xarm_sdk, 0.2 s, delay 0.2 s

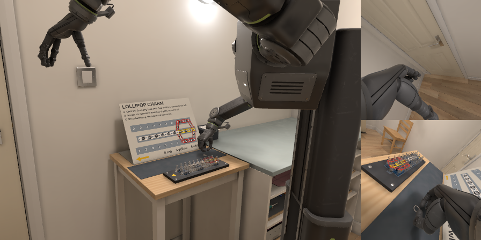R 195 -514 19, -5 6 -100, 77 64 0, 1, tips 15 29 90, 15 49 91, 5 36 62, -8 33 55, -18 33 50. L 568 70 461, 0 0 -100, -100 0 0, 81, tips 13 10 103, 18 -89 104, 3 -89 105, -11 -90 102, -24 -88 86. Base. Camera 238 682 466, 7 -97 -23, -100 -8 1
right.set_servo_cartesian([195.3, -514.5, 19.0, -179.9, -4.4, 129.8])
right.set_gripper_position(14)
right.move_thumb(14.5, 28.9, 89.8)
right.move_index(15.3, 49.2, 91.0)
right.move_middle(5.1, 36.4, 61.7)
right.move_ring(-7.9, 33.4, 55.1)
right.move_little(-18.0, 32.7, 49.5)
left.set_servo_cartesian([568.2, 70.4, 460.8, 179.9, 0.1, -90.0])
left.set_gripper_position(850)
left.move_thumb(12.6, 10.3, 103.3)
left.move_index(17.7, -89.0, 104.3)
left.move_middle(3.3, -89.5, 105.3)
left.move_ring(-10.5, -90.1, 102.1)
left.move_little(-23.6, -87.9, 85.7)
base.move(0.0, 0.0, 0.0)

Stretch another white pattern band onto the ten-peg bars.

right.set_servo_cartesian([195.2, -513.8, 0.2, -180.0, -4.3, 127.9])
right.set_gripper_position(0)
right.move_thumb(14.7, 32.4, 89.0)
right.move_index(15.4, 45.7, 90.3)
right.move_middle(5.3, 36.3, 60.9)
right.move_ring(-8.3, 33.6, 54.2)
right.move_little(-18.1, 32.7, 49.0)
left.set_servo_cartesian([568.6, 70.1, 460.6, 179.9, 0.1, -90.0])
base.move(0.0, 0.1, 0.0)
